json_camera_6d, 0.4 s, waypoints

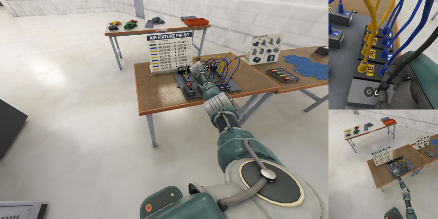R 312 -192 854, 3 35 94, 100 2 -4, 2, tips 16 34 107, 19 58 109, 6 45 63, -10 42 56, -20 38 54. Base. Head -23 50. Camera 1484, 0 -63 -77
{"arm": {"position": [0.312, -0.192, 0.854], "rotation": [0.037, -0.937, 0.347, 0.999, 0.023, -0.045], "gripper": 0.002, "thumb": [0.016, 0.034, 0.107], "index": [0.019, 0.058, 0.109], "middle": [0.006, 0.045, 0.063], "ring": [-0.010, 0.042, 0.056], "little": [-0.020, 0.038, 0.054]}, "base": [0.000, 0.000, 0.000], "head": [-0.398, 0.880]}

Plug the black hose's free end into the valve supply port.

{"arm": {"position": [0.308, -0.168, 0.822], "rotation": [0.038, -0.936, 0.350, 0.999, 0.024, -0.043], "gripper": 0.000, "thumb": [0.021, 0.058, 0.090], "index": [0.023, 0.034, 0.090], "middle": [0.006, 0.045, 0.063], "ring": [-0.010, 0.042, 0.056], "little": [-0.020, 0.038, 0.054]}, "base": [0.000, 0.000, 0.000], "head": [-0.397, 0.878]}
